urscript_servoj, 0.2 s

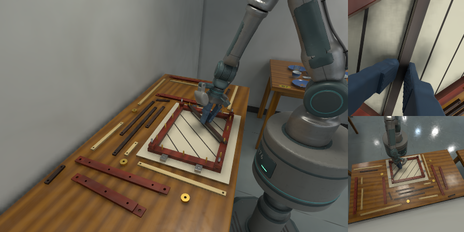R joints 35 25 137 64 17 -29, 399 -182 46, 29 12 -95, 88 35 31, 14. Torso joints 202. Base. Camera 577 563 576, -4 -83 -56, -100 4 2
servoj([0.6174, 0.4433, 2.3877, 1.1195, 0.2949, -0.5015])
rq_move(215)
set_torso([0.202])
set_base([0.000, 0.000, 0.0000])

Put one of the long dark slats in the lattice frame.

servoj([0.6174, 0.4544, 2.3891, 1.1590, 0.2885, -0.5431])
rq_move(230)
set_base([0.000, 0.000, 0.0002])
